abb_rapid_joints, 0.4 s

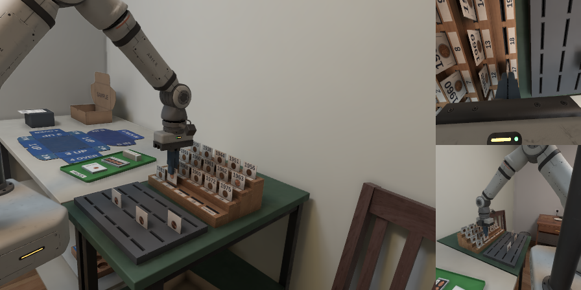R joints -77 33 102 0 45 92, 180 521 901, 0 -1 -100, -26 -97 1, 0. Torso joints 472. Base. Camera 733 -133 1238, -50 82 -28, 84 54 8
MoveAbsJ [-77.2,32.6,102.3,-0.5,45.5,92.4], vmax, fine, tool0;
g_MoveTo 0.3;
Set_torso [472.4];
Set_base [0.0,0.0,0.0];

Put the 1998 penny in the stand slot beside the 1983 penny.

MoveAbsJ [-77.3,33.7,102.7,-0.5,44.1,92.4], vmax, fine, tool0;
g_MoveTo 1.0;
